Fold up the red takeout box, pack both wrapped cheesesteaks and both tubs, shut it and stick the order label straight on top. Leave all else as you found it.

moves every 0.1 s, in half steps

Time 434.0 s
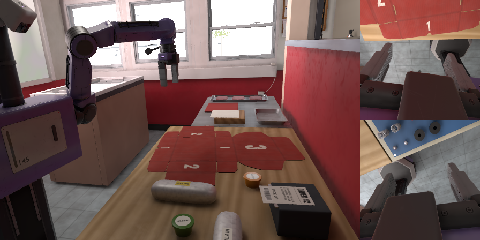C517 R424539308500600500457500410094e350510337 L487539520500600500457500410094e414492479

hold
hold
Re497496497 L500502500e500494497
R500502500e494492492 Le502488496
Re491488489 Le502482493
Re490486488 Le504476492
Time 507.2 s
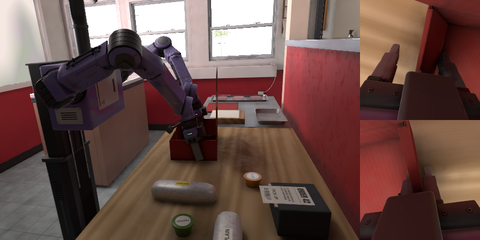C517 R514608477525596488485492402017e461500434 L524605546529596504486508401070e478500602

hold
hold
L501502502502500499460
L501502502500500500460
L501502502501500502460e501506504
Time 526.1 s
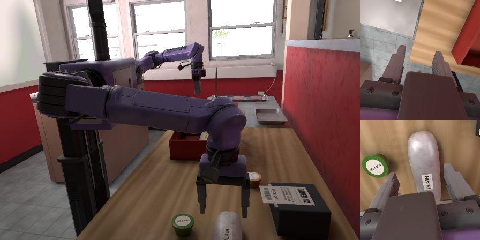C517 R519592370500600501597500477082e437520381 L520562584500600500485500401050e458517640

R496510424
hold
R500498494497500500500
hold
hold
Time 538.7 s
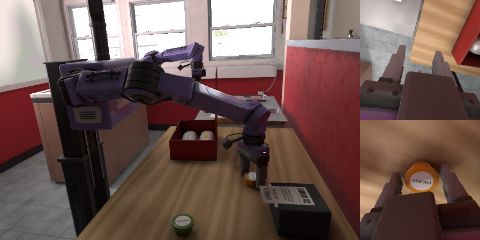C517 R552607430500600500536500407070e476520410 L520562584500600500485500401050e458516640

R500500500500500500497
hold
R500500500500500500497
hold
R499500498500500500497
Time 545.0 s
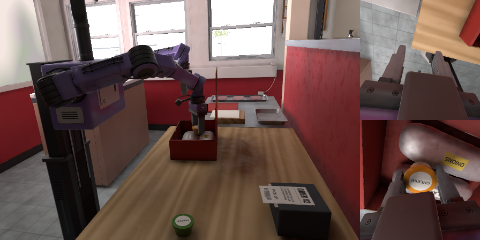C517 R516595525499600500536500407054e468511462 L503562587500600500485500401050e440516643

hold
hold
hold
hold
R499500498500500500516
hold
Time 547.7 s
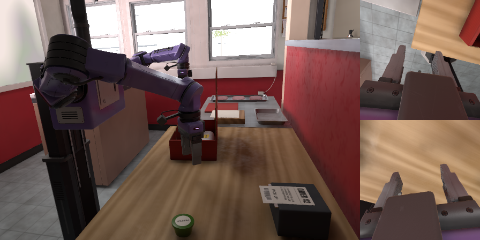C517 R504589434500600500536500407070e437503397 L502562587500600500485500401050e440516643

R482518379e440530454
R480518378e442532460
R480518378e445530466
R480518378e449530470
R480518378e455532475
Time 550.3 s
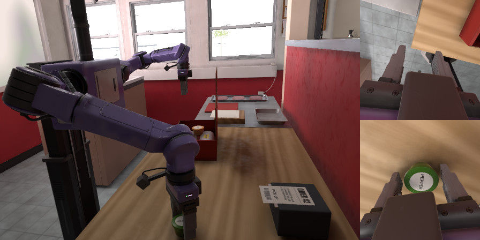C517 R496607381500600500536500407070e419518384 L502562587500600500485500401050e440516643

hold
R500500500500500500497
hold
R500500500500500500497
hold
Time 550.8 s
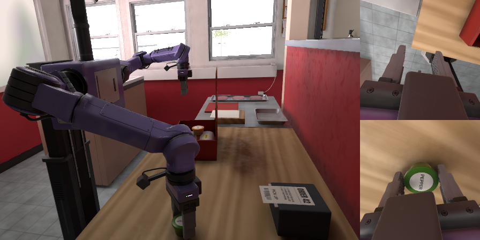C517 R496607381500600500536500407061e419518384 L502562587500600500485500401050e440516643

R500500500500500500497
hold
R500498500500500500497
hold
R500500500500500500497
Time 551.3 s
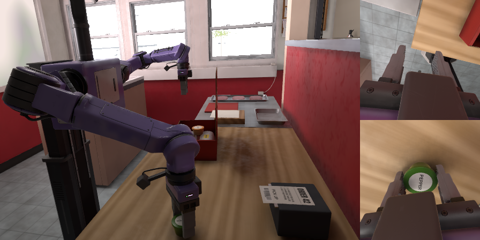C517 R496607381499600500536500407055e419518384 L502562587500600500485500401050e440516643

hold
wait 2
R500472500e486502496
R500444500e478494495
R500414500
R500400503
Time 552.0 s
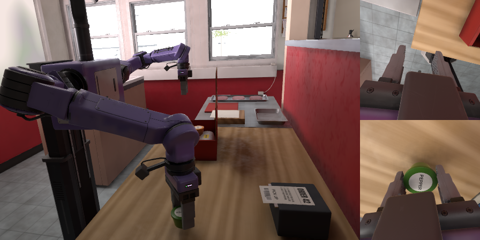C517 R496599381500600500536500407055e416517383 L502562587500600500485500401050e440516643

R501396517
R505404537
R510434570
R516464599e519476510
R519488618
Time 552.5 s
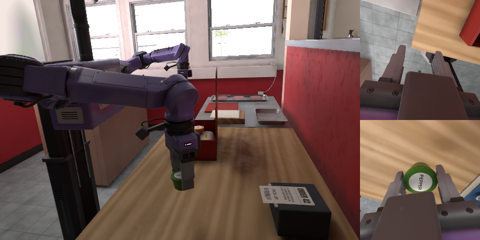C517 R497580392500600500536500407055e415511384 L502562587500600500485500401050e440516643

R519498625
R519500625
R517500625e552472527
R518500624e556474532
R518500624e559472539
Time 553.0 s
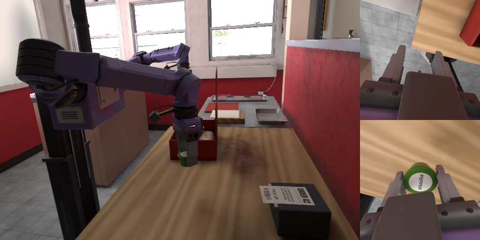C517 R501580421499600499536500407055e426504390 L502562587500600500485500401050e440516643

R519500625e563472546
R519500625e565474552
R519500625e566476557
R519500625e566478562
R519500625e564482569
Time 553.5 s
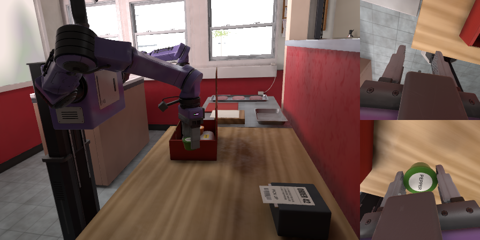C517 R505580450499600499536500407055e442497403 L502562587500600500485500401050e440516643

R518500624e562486573
R521498624e559490579
R519498625e557494583
R519500625e552498587
R519498625e548502591
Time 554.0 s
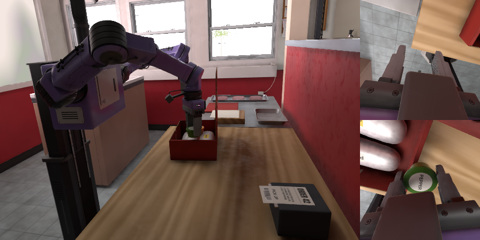C517 R509580479499600499536500407055e455495423 L502562587500600500485500401050e440516643

R519500625e543508594
R519498618e538512591
R513500581
R507498536
hold
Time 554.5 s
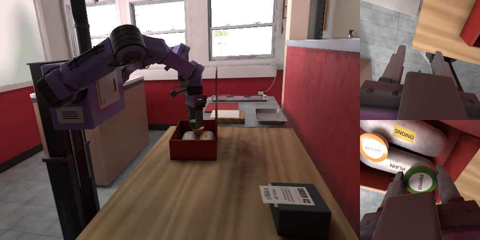C517 R512580501499600499536500407055e462497440 L503562588500600500485500401050e440516643

hold
hold
R501526502
R501550502
R500566500
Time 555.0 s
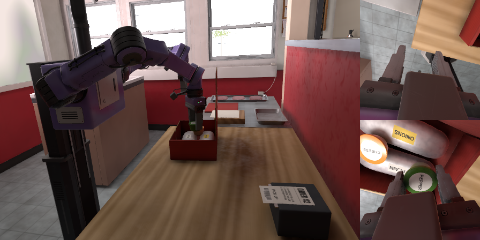C517 R512584501500600500536500407055e463498440 L502562587500600500485500401050e440516643

R499562498
R499552498e511528501
R499538498
R500520500
R500508500
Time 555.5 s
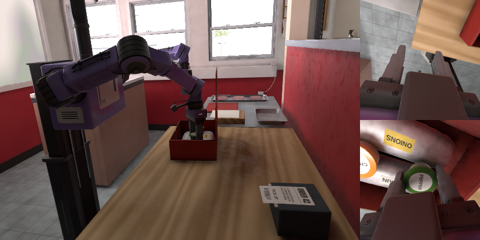C517 R512595501500600500536500407055e465504441 L502562587500600500485500401050e440516643

hold
hold
R499500498500500500539 L513474476500500500540e521464485
R499494498 L527450451500500500540e541436468
R499458496500502500500 L535432433500500500527e552416453
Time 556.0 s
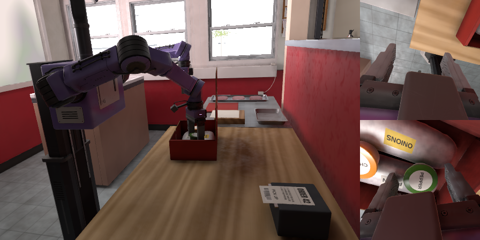C517 R512595501500600500536500407094e465504441 L505558584500600500485500401091e443511640

R498418491500504500500 L536432428e548418446
R490388479500512500500 L536430431e545420441
R481380469500520500500 L534430432e541428437
R477378457500528500500 L535430433e537436435
R477378448500532500500 L537432432e534442432
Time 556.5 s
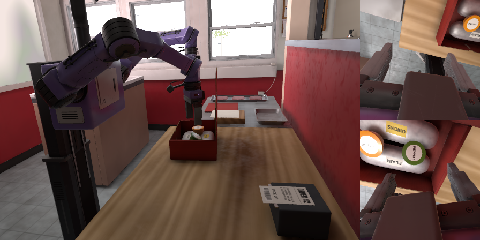C517 R509572496500600500525500403094e457491435 L513542568500600500486500401094e454493626

R487374445498534501500 L537432432500502500500e533448430
R500372450500532503500 L537432432
R515370459500530503500 L535432433
R527368464500528503500e472466510 L537434435
R534368466498526501500e481474521 L542440435
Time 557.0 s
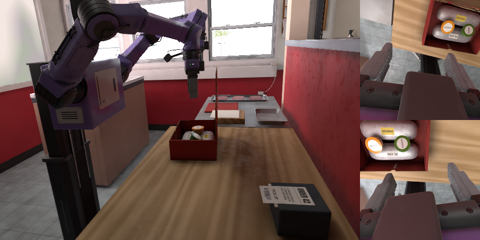C517 R510542485500600500500500400094e446478431 L522526552499600500485500401094e462481608

R540372466500524500500e492480531 L550452442
R555396469500520500500e511494543 L559474452
R572426473500516500500e534514555 L565494466
R588472480e556538563 L569512476
R592504488e563554565 L568520484
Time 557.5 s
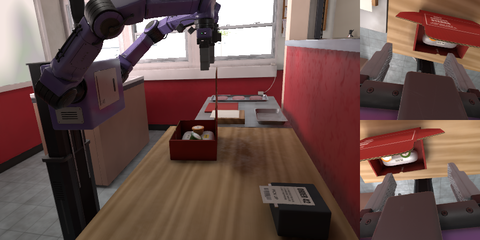C517 R524520478500600501485501401094e450479441 L536520541499600500485500401094e470481591

R566518494e546544545 L545516491
Re522522523 L520508496
R504504499499502498500
hold
hold
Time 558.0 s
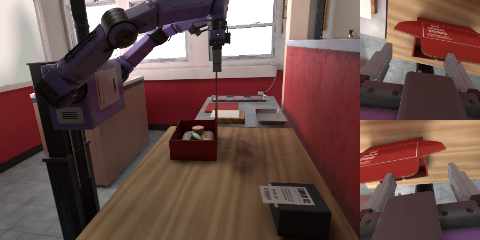C517 R532522478500600500484500401094e456484447 L541522540500600500485500401094e473483586

hold
hold
L504500502
R502500499 L503500503
hold
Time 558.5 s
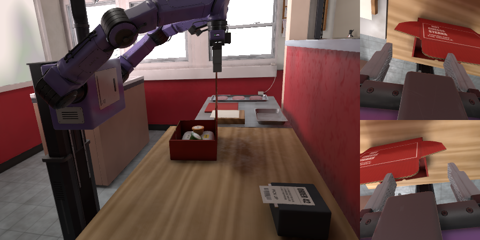C517 R532522478500600500484500401094e456484447 L542522541500600500485500401094e474483586

L501502502
hold
hold
R500500500
L497500500
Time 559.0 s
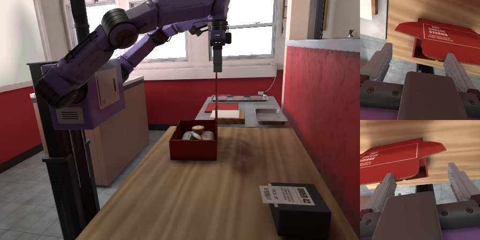C517 R532523478500600500484500401094e456485448 L542523541500600500485500401094e474483586

R496506501 L494506500
R493512501 L492512499
R490516501 L490514501
R488514502 L487514500
R484508503 L483510501
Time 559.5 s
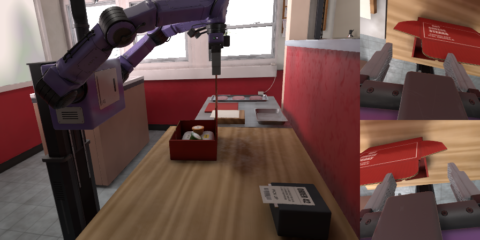C517 R531525478500600500484500401094e455483445 L541525541500600500485500401094e473483589

R477508504 L474510504
R465512506 L465514506
R454520508e470476462 L454520508
R450530509e469480458 L450532509
R450542509 L451544507
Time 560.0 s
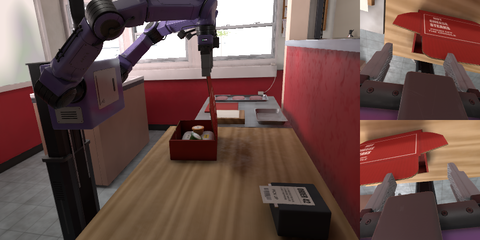C517 R521526479501600501484502401094e449478438 L531526542501600499485499401093e468481597

R460558508 L460558508
R470570505 L471570506
R480568504 L480570504
R480562504 L480564504
R483560501 L483562501
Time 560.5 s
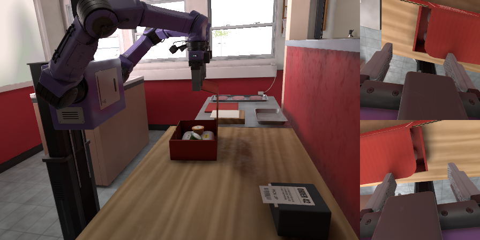C517 R514539481500600501484501401094e445477432 L523539543500600500485500401094e465482605

R486556499e508514485 L488558505
R471528488 L479528518500500500500e492514531
R455496472503500500500 L467496541498500501500
R458486441504500499500 L480488569496500501500
R477500414509500498500 L507502591491500502500
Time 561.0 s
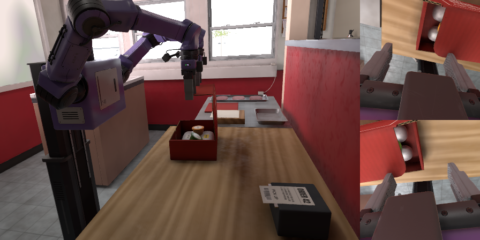C517 R506544476500600502484502401094e440477424 L518544550500600498484498401094e462485614

R500518395512500498500e469532417 L537518602488500502500e483550564
R516528389513500500500e473544418 L553528602490500503500e488554557
R523532391513500500500e476546428 L559532597490498503500e495550544
R525534400512500498500e485546445 L558532584488498502500
R538536421512500498500e506544466 L563536559488500502500
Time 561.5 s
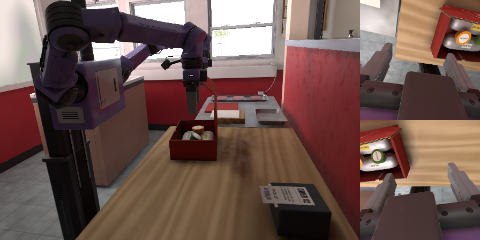C517 R509550451502599512485512402094e434486406 L528550573498599488485488402094e459497626

R557544444512500498500e531544487 L572544533488500502500
R577550467512500498500e549542505 L583552505490500501500
R581552481509500498500e554540517 L583552490490500501500
R554534493 L556534486
R524514501
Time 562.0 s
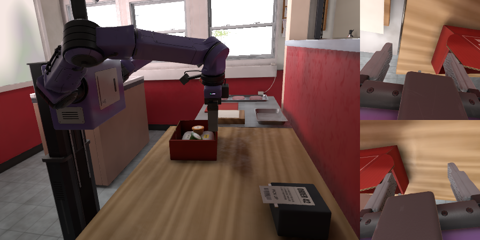C517 R524561443502598520485520403094e443495406 L545561576495598480485479403094e469502619

hold
hold
R498498501502500499500
hold
hold
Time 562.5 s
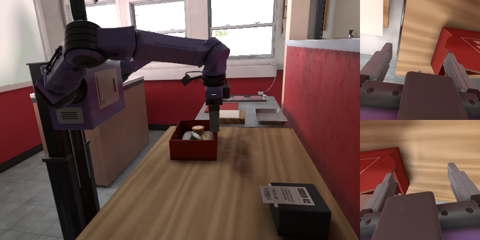C517 R525560443503598521485521403094e444496407 L545560576497598480485479403094e469502619

L500500500
hold
R497498500 L497498500
R496498501 L497498500
R494496500 L496498501
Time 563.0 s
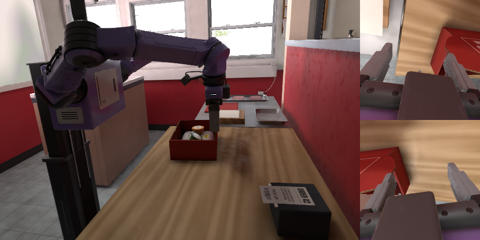C517 R524560443503598521485521403094e443496406 L545560575497598480485479403094e469502619

L496498501
R497498500
hold
hold
R502502509 L501500492
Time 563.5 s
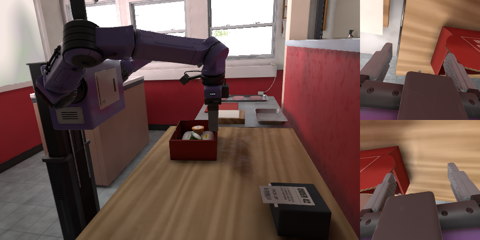C517 R524560443503598521485521403094e443495406 L544560576497598480485479403094e469502619

R503502516 L498502486
R504502520 L497502481
R501502520 L494502481
R484502519 L481502487
R466502521 L462500493
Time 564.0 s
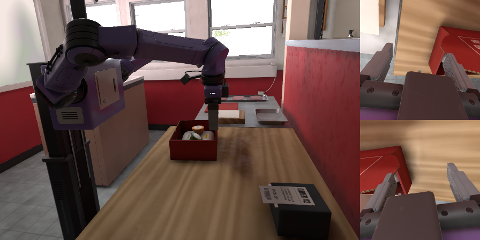C517 R524560447503598521485521403092e443494407 L543560573497598480485480403092e469501619

R452502533 L443502488
R445502544e474488485 L435500479
R450502555e481488493 L435500466
R458504562e491486502 L441502455
R472504566e503484516 L452502446
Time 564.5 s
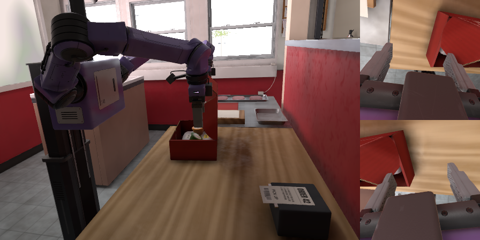C517 R512560456504598521485521403093e438491405 L529560568497598480485480403093e462500625

R484504571e515484524 L461502439
R498502572e526486533 L474502433
R505502561e527490532 L485502439
R497502503 L496502495e500506503
R486500441 L508502559e480524532
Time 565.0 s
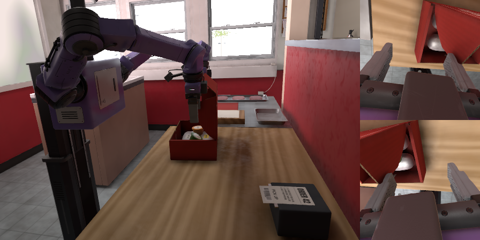C517 R510561469503598521485521403094e441488410 L524560556497598480485480403094e463498622

R492500404 L526500593e475530539
R512498403 L544498586
R554500431 L571500547
R585502464498502501500 L592502503500498500500
R583504511498506501500 L575504462500494500500
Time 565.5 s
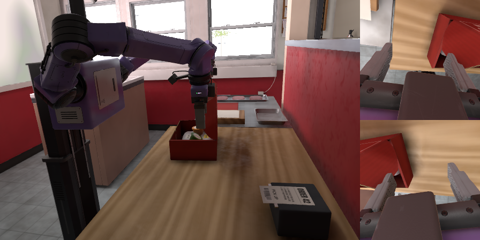C517 R517560451503598521485521403094e440492406 L535560570497598479485479403094e465501623

R559502539498510501500e550504547 L544502444500490500500
R526498540499508498500 L512498456
L499494477500494497500
R497498505500502497500
R500500500
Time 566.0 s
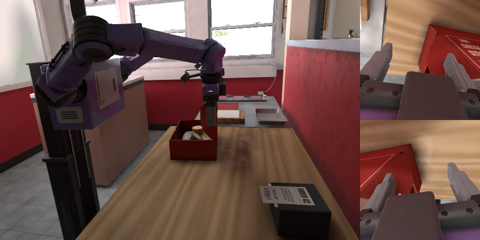C517 R524560457504598520480521404094e447493412 L541560562498598479490479403094e470499615

hold
hold
L498500501
hold
R500500500
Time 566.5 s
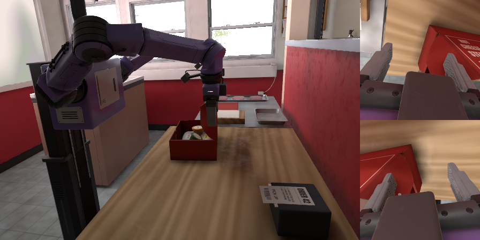C517 R525561457504598520480521404094e447493412 L541561562498598479490479403094e470499616

hold
hold
hold
R500500500
hold
R502500509 L498500491
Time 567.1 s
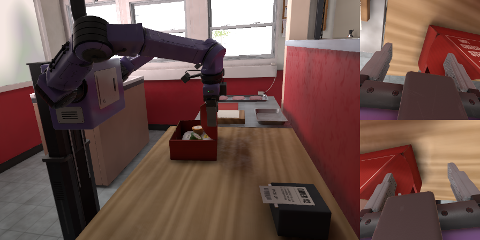C517 R525561457504598520480521404094e447493412 L541561562498598479490479403094e470499616

R507500523 L498500476e508502491
R510500536 L496500461
R511500543 L495500457
R501502538 L489500465
R482504528500500497500 L476504481499500496500
